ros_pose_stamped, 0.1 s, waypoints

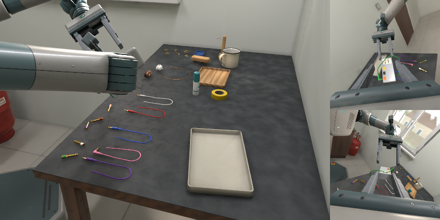R 542 -357 235, 7 95 -32, 90 8 43, 47. L 533 -283 257, 28 -86 -42, -90 -8 -44, 78. Camera 460 -1113 532, 25 83 -50, 96 -29 0
right_pose: {position: {x: 0.5419, y: -0.3568, z: 0.2348}, orientation: {x: -0.450, y: -0.676, z: -0.509, w: 0.287}}
right_gripper: {position: 0.0470}
left_pose: {position: {x: 0.5335, y: -0.2827, z: 0.2571}, orientation: {x: 0.539, y: -0.649, z: 0.499, w: 0.197}}
left_gripper: {position: 0.0776}

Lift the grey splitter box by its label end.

right_pose: {position: {x: 0.5424, y: -0.3566, z: 0.2352}, orientation: {x: -0.448, y: -0.678, z: -0.508, w: 0.285}}
right_gripper: {position: 0.0377}
left_pose: {position: {x: 0.5342, y: -0.2823, z: 0.2572}, orientation: {x: 0.539, y: -0.649, z: 0.499, w: 0.197}}
left_gripper: {position: 0.0376}
